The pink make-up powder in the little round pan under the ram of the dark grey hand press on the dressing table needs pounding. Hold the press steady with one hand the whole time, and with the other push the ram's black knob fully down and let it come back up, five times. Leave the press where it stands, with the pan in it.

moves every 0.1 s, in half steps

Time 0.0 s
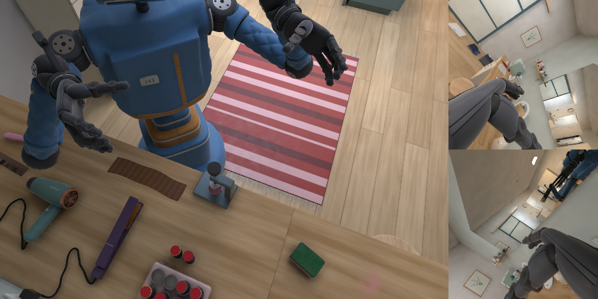C561 R448607328598488482482499402096t517487622i529606624m506607625r482607621e372679349 L545606360479489403406473523096t517513622i529394623m506393625r482393621e563675430

R501500504 L501502504
Rt507504501i500503499m500501500
Rt537526501i501512494m500509498r500504499
Rt558556488i503527483m500525493r499513495
Rt552582468i504532476m500533487r497528485
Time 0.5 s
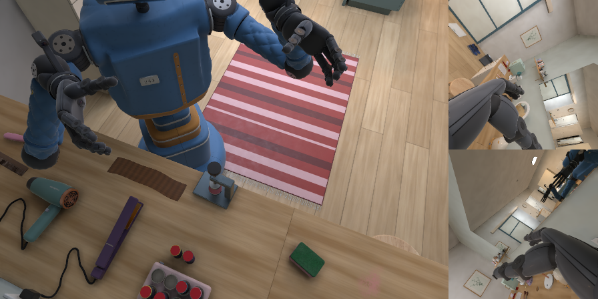C561 R448607328598488482482499402085t564521619i531621616m506624621r481615618e371679349 L545606360479489403406473523096t517513622i529394623m506393625r482393621e563675430

Rt514590453i503525481m500531484r497531480
Rt485567461m500522484
Rt481533481i501505494m500509492r499508493
Rt487510497i500498501m500501499
Rt495493507i497475519m500474516r501488510
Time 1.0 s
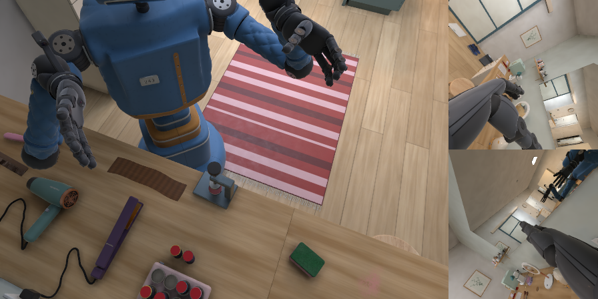C561 R448607328598488482482499402028t564599576i533639600m506649605r479641601e371679349 L545606360479489403406473523096t517513622i529394623m506393625r482393621e563675430

Rt491479512i494442528m500428516r505446519
Rt480466511i492423522m500402482r508409496
Rt465458500i493430506m500423455r507415458
Rt468460492i496458497m500464455r503452450
Rt475464481i498479496
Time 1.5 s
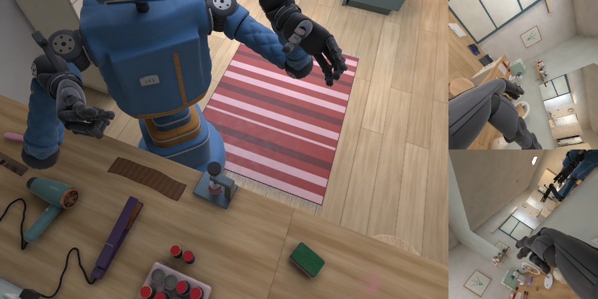C561 R448607328598488482482499402000t543572608i525561628m506545579r487540574e371679349 L545606360479489403406473523096t517513622i529394623m506393625r482393621e563675430

Rt481471475i499487496r500498491
Rt484473475i499490496m500500498r500500495 Lr500501500
R511510508497500504500t485467476 L499516504500502498500t500495502i499506501m500506500r501506500
R523528511495500507500t491464499i500504500m500500499 L498540500503502496500t500489502i499511501m500512500r501512500
R536552515492502513500t493477506i501515506 L495566495507504495500i499511501m500512500r501512500
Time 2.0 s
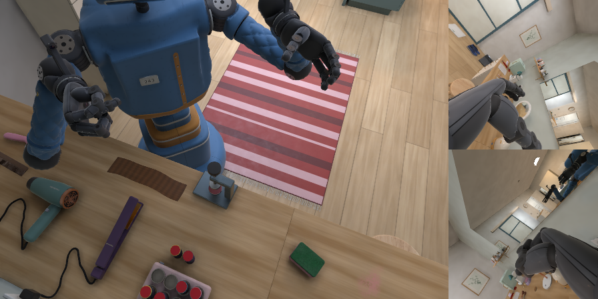C561 R451611329598491482482496402000t535565578i522524609m506544575r487540567e372681349 L545612360478491403406475523087t517505624i528403625m506401625r483402621e563678432

R550570517490502517500t493479506i502520509 L491588493507508493500t500489500i499512500m500512500r501512500
R556578520489502521500t494479506i502525512 L489602490509508493500t500490500i499512500m500512500r501512500e493570535
R558580520489502521500t494479507i502527514 L490606488509508491500t500490500i499510500m500511500r501510500e492564539
R556580520487502522500i502529515 L489604490510510489500t500495500i500504500m500505500r500505500e489560537
R554582520486502524500t494479508e489538519 L488606488512510490500t500496500i500502500m500503500r500503500e485558534
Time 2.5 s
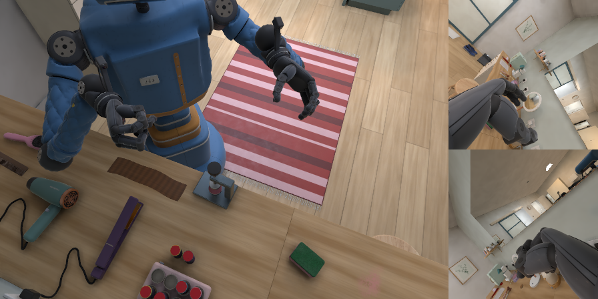C561 R465633333598508480482481403000t535564579i521518599m506544575r487540567e375691352 L541640356470502405406481529060t517493624i527416625m506416625r484416621e563695445

R554580520486502524500i502525515e490534517 L488604488511510492500t500497500r500501500e483550534
R554582520484502524500t494479508i502527517e494532517 L487604490512510490500i500502500e483544532
R554582518484502526500i502529519 L488604488512510490500t500489499i499508499m500504499e482540528
R552582517484504528500t494479508i502532521 L488604488512510490500t500499500i500501500m500501500e481534522
R550580519484504530500i502527519 L485604490512510488500i500498500e481530518
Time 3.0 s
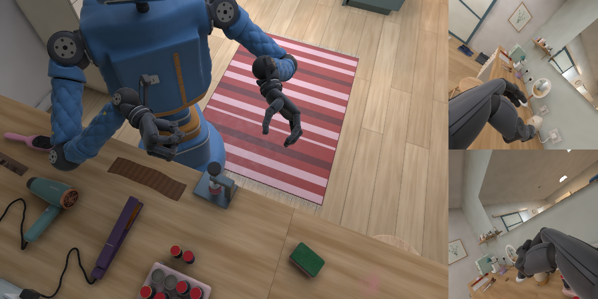C561 R478656337593528475486463408000t535564579i521518597m506544575r487540567e379698356 L536668352462516409408487536050t517486624i527420625m506418624r484417621e561707459

R546578519484502530500t494479509i502529520 L483604492514510488500m500498500e482526512
R542572516482502530500t494479508i502532521 L481600491514512486500m500499500e483520506
R538568516482504530500t494479509i502530520 L479600493514512486500e484518502
R534562515484504530500t494480508i502527518 L477602495516514484500
R530558514484502530500t494479509i502525518 L474600496519514482500
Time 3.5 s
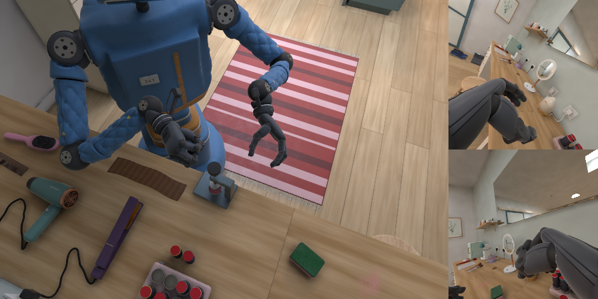C561 R488676339581548466496446416000t535564579i522518596m506544575r487540567e384701358 L529697349455535418411494546056t517489624i527417625m506417624r484417621e559711467

R525552512482502530500t494480508i502525518 L472596498519516482500
R521546511482504530500t494479509 L465592501521518481500e491508475
R517540510484504530500t494480508i502528520 L465580503521518481500e495502467
R513534510486502526500t494480509i502527519 L469562504519516480500
R507524507487502520500t494480508i502524518 L473542504516514484500
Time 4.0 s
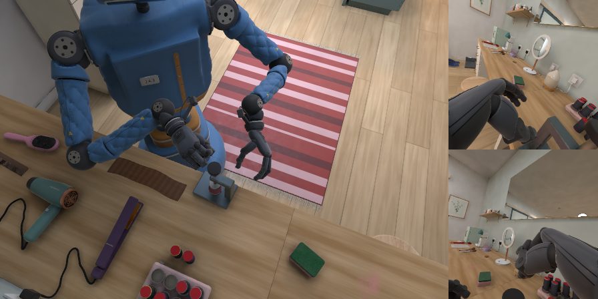C561 R492688341566561456510435425000t535564580i522518596m506544575r487540567e389701358 L520718349452557433419500558056t517489624i527417625m506417624r484417621e558712467

R503516507490502517500t494480509i502528519e489488492 L481528505514510488500
R503510505t494480508i502529520 L489514505507506493500
R503504505499500504500t494480509
Rt494480508 L501502504
Rt494480509
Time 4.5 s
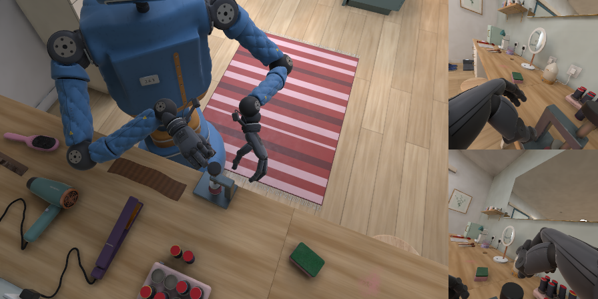C561 R492689341562563453513433427000t535564580i522518596m506544575r487540567e391699357 L518721349452562438421500562056t517489624i527417625m506417624r484417621e558712465

Rt494480508i502530520
Rt494480509i502527519
Rt494480508
R503500507t494480509 L503500507
Rt494480508i502526518
Rt494480509i502527519
Rt494480508i502529520
Rt494480509
Rt494480508i502530520 L498504502t500497500i500503500m500503500r500503500
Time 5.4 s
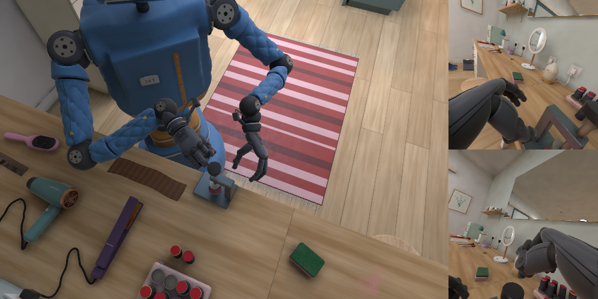C561 R492689341562563453513433427000t535564580i522518597m506544575r487540567e391699357 L518721350452562438421500562056t517489624i527417625m506417624r484417621e558711465

R504502501t494480509i502525518 L481514491t500495500i500505500m500505500r500505500
R509504495t494480508 L465522479500498500500
R511506491t493480509i502526518 L455528463t500496500i500505500m500505500r500505500
R512508490t494480508i502527519 L456528455t500496500i500505500m500505500r500505500e450526428
R512510490t493480509i502529520 L467522465i500505500m500505500r500505500
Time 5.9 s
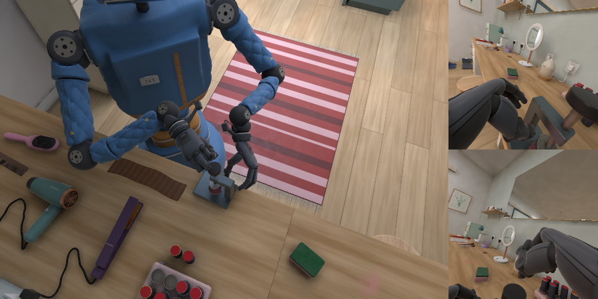C561 R494691339562563453513433427000t535564580i522518596m506544575r487540567e391699357 L508727342452562438421500561043t517484624i526424625m506424624r485423621e550718456

R512510490t494480508 L481512479t500496500i500505500m500505500r500505500
R511512492498500500500t493480509i502530520 Lt500496500i500505500m500505500r500505500
R511514493t494480508i502525518 Lt500495500i500505500m500505500r500505500
R509516495t493480509i502529520 Lt500495500i500505500m500505500r500505500
R504516499t494480508i502526519 Lt500495500i500505500m500505500r500505500
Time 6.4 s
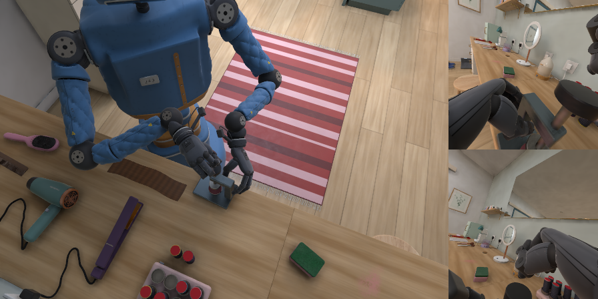C561 R496694336562563453513433427000t535564580i522518596m506544575r487540567e392701358 L506728339452562438421500561030t517478624i526431625m506431624r485431621e547719453

R502514500t493480509i502529520 Lt500495500i500505500m500505500r500505500
R502508502t494480508i502525518 Lt500495500i500501500m500505500r500505500
R501504504t493480509i502529520 Lt500495500i500499500m500505500r500505500
Rt494480508i502525518 Lt500494499i500505499m500501500r500505500
Rt493480509i502529520 L500502502t501484495i499512497m500504498
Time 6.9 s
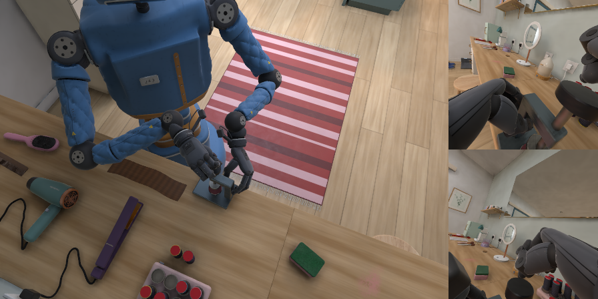C561 R496696335562563453513433427000t535564580i522518596m506544575r487540567e391702358 L506728339452562438421500561023t517474624i525433625m506436625r486438621e547719453

Rt494480508i502525518 Lt502474490i499516495m500507496
R504506503t493480509i502529520e484494496 Lt503472489i499516495m500508496r500504498
R502530502t494480508i502525518e480504501 Lt503471489i499517494m500509496r500505498
R501554504t493480509i502529520e475520509 Lm500509497
R501566504t494480508i502526518e476526515 Lr500503499
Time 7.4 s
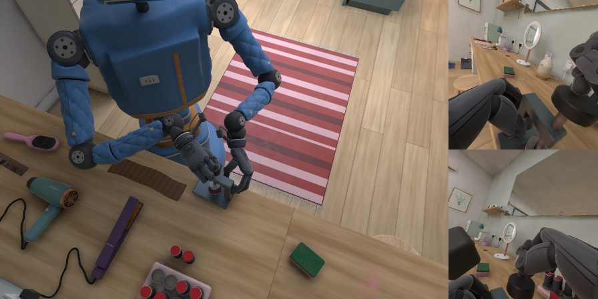C561 R496702335562563453513433427000t535564580i522518596m506544575r487540567e390703359 L506728338453562437421501561020t517472623i525435625m506436624r486441620e547719453

R501562504t493480509i503534522 L503500505502500500500
R501546504t493480508i503535522
R499536504t493480509i503543524
R500538502t493480508i503540524
R500536502499500504500t493479509i503544525
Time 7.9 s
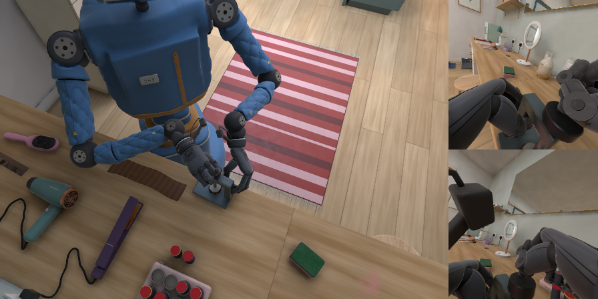C561 R497707336563562453512433427000t535565580i522520595m506544575r487540567e389706362 L506728339453563438421500561020t517472623i525435625m506436625r486441620e547719453

Rt493480508
Rt493479509i504546525
R500526502t493479508i503545525
R500496502t493479509
R500462502t493479508i504548526e492480483
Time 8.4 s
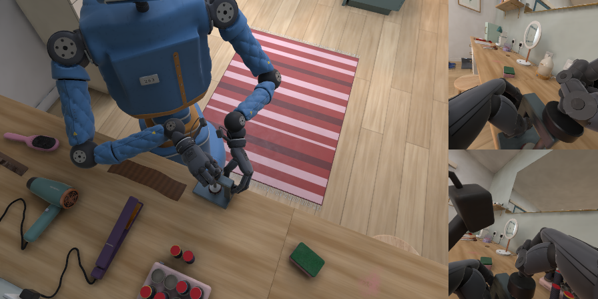C561 R497707336561565454514434426000t535565580i522520596m506544575r487540567e389706361 L506728339453562438421500561020t517472623i525435625m506436625r486441620e547719453

R502434502t493479509i504547525e497468477
R501434504t493479508i504548524e497470481
R503458505t493479509i504551523
R503488505t493479508i503535520
R501532504t493479509i502529519
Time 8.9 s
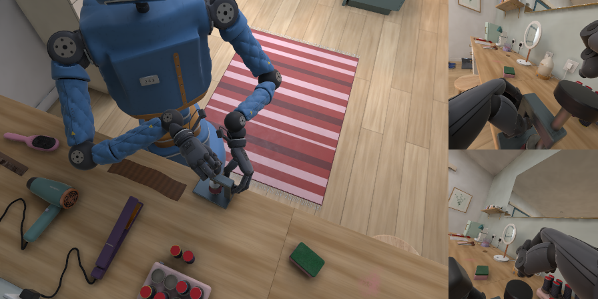C561 R497695335561563453513433427000t535565580i522520598m506544575r487540567e391700358 L506728339453563438420500561020t517472623i525435625m506436625r486441620e547719453

R501568504t493479508i502528519
R500578502t493479509i502526517e471528516
R502570502t493479508i502530519e476520513
R502546502t493479509i503536521
R499528504t493479508i503538522
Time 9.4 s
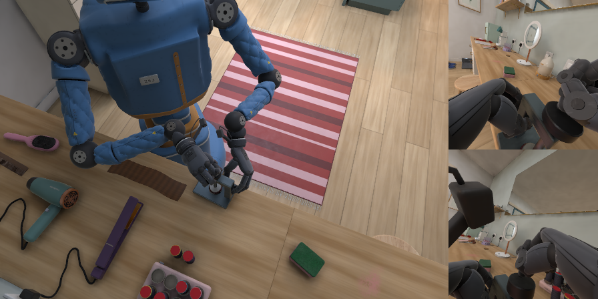C561 R497707335563562453512432428000t535565580i522521597m506544575r487540567e389706361 L506728339453563438420500561020t517472623i525435625m506436625r486441620e547719453

R499498504t493479509i503539522 Lm500510496r500501500
R502464502t493479508i503540522e494480483
R502434502t493479509e497470477
R501434504t493479508i503541522e497470481
R501460504t493479509
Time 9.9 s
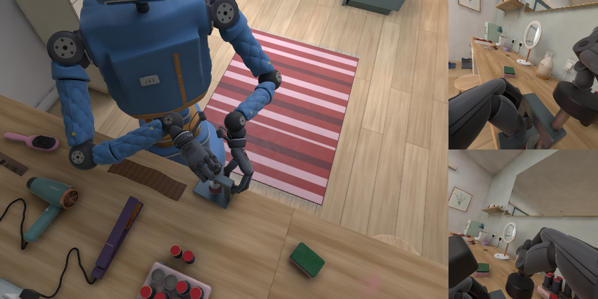C561 R496697335561564453514433427000t535565580i522521598m506544575r487540567e391701358 L506728339453563438421500561020t517472623i525435625m506436625r486441620e547719453

R501488504i502531520
R501534504i502527518
R502568502i502526518
R502578502t493479507e473528516
R501570504t493479508i502529518e476520511
